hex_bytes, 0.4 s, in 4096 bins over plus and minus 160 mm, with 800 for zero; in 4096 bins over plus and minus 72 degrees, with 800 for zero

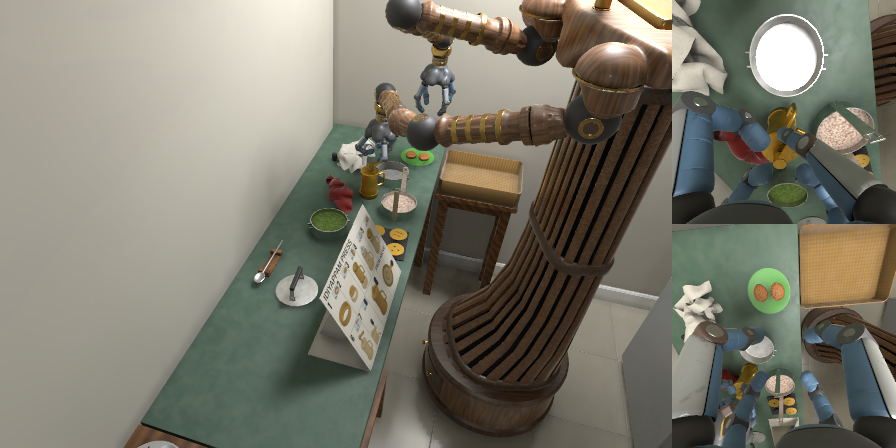R 405 938 1857, 0 100 0, 38 0 -92, 83, tips 0 -51 179, 51 0 179, 0 51 179, -51 0 179. L 185 1093 1701, -1 100 0, 100 1 9, 14, tips 0 -1 178, 35 0 132, 0 -34 132, -34 0 132. Base. Camera 1246, 1 65 76, 100 -1 0

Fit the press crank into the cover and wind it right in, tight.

7FA8037FF8008008009368008008008008008008008008008008008004BD7598277FC7FB82FEB4800812808800800800800800800800800800800800800
